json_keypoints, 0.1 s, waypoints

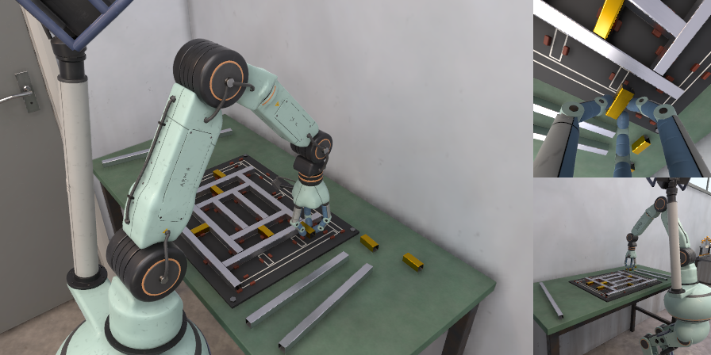R 402 19 54, 1 0 -100, 100 0 1, 18, tips 0 -23 148, 12 8 146, -12 8 147. Base. Camera -239 -674 844, 49 67 -56, 79 -61 -3
{"arm": {"points": [400.5, 18.7, 174.4, 382.4, 18.7, 54.2, 420.9, 18.8, 54.6], "thumb": [0.0, -22.8, 147.9], "index": [11.9, 8.3, 146.3], "middle": [-11.6, 8.4, 146.8]}, "base": [0.0, 0.0, 0.000]}

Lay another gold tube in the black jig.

{"arm": {"points": [390.0, 32.4, 166.0, 378.7, 32.8, 46.0, 402.1, 32.6, 46.1], "thumb": [0.0, -12.1, 143.8], "index": [10.0, 1.7, 144.0], "middle": [-9.1, 1.7, 144.7]}, "base": [0.0, -0.2, 0.000]}
